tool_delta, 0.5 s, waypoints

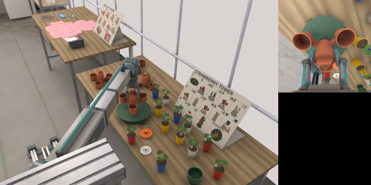R -52 888 1175, 0 100 0, 100 0 -4, 51. Base. Camera 1729, -1 59 81, 100 2 0

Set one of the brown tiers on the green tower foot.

R494502508500500498492
